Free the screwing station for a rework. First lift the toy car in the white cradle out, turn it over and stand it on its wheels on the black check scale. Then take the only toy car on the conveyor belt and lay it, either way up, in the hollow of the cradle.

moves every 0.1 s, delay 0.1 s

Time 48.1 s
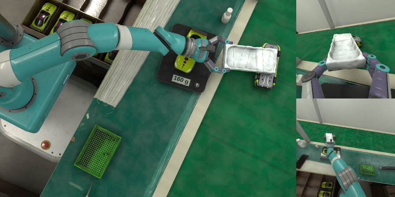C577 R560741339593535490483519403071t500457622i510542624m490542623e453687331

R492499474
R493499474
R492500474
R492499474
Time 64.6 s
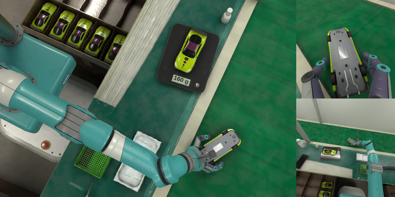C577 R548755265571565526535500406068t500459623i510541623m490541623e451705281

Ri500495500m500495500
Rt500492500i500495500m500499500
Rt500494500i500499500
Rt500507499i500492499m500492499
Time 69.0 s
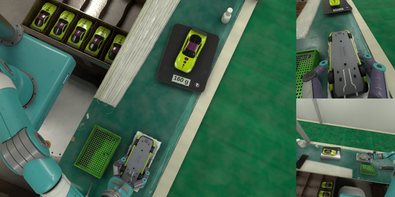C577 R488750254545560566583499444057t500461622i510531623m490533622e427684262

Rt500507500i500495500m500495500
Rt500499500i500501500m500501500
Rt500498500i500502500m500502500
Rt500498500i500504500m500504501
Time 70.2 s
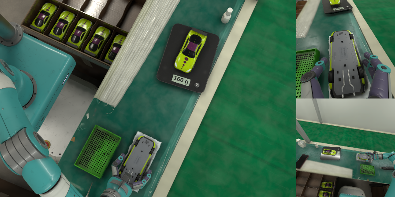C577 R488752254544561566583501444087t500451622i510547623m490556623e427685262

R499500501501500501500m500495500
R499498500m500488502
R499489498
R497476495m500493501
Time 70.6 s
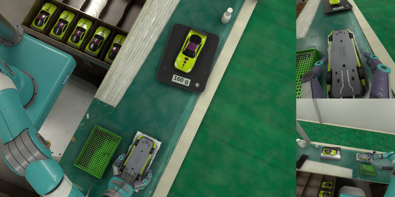C577 R487750254544560567583502444084t500451622i510547623m490551623e427684262

R494467492m500497500
R492462488
R491457485
R490454484
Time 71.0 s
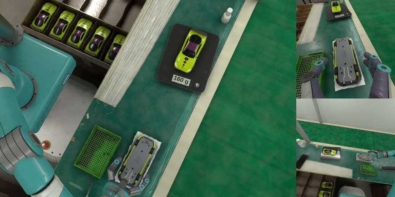C577 R484735249544561566583502444082t500451622i510547623m490548623e423679263

R490460486
R493470490
R496484494
R499494498
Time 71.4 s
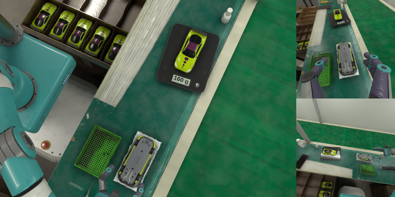C577 R481722245544561566583502444082t500451622i510548623m490548623e421678262

hold
hold
hold
hold
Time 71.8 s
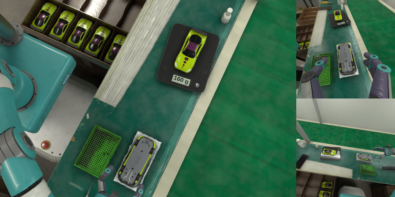C577 R481722245544560567583502444082t500451622i510548623m490548623e421678262

hold
hold
hold
hold
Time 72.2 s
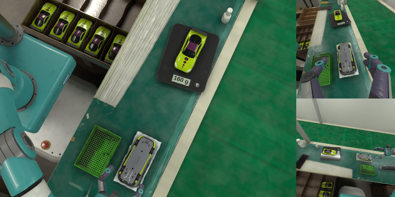C577 R481722245544560567583502444082t500451622i510548623m490548623e421678262

done
